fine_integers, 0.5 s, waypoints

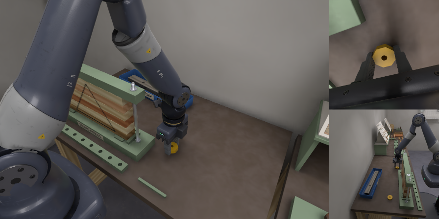R 433 -112 818, 1 0 -100, 100 -1 1, 38. Base. Camera 26 -363 1363, 64 45 -62, 58 -81 2
43296,-11233,81843,22233,22095,15,3785,0,0,0

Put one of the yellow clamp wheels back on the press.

43274,-11249,91769,18654,25216,10,144,1,5,2
